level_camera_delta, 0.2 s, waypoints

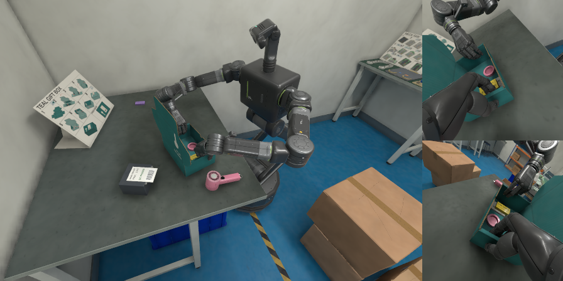R -142 709 839, 11 99 7, 55 0 -83, 7, tips 16 31 125, 22 52 126, 4 53 125, -13 53 121, -28 53 109. L -3 703 634, 10 99 7, 58 -1 -82, 7, tips 16 -39 124, 23 -61 124, 7 -61 124, -10 -42 56, -22 -42 51. Base. Camera 1569, 1 68 73, 100 -2 0

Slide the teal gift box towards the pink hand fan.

R500500500500500500502t500499500i501503500m500502500r500503500l500503500 L500500500500500500502t500501500i500498500m500498500r500501501l500500500 B500500500
